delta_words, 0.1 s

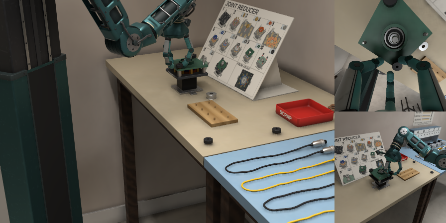R 13 511 1698, 1 100 0, 48 0 -88, 37, tips 0 -26 152, 26 15 154, -21 12 152. Base. Camera 1477, -1 38 93, 100 3 0

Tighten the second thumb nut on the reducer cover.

R right 1 near 16 tipaway 0 close 2t500501500i496497498m498500501 B500500500
